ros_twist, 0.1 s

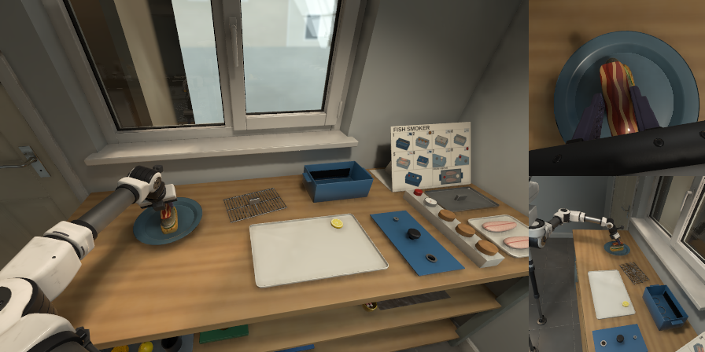R 812 403 83, 46 21 -86, 41 -91 0, 35. Base. Camera 258 4 605, 83 4 -56, 5 -100 0

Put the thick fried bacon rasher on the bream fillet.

twist: {linear: {x: 0.000, y: 0.001, z: -0.038}, angular: {x: 0.00, y: 0.00, z: 0.00}}
gripper: {position: 0.033}
cmd_vel: {linear: {x: 0.000, y: 0.000}, angular: {z: 0.00}}
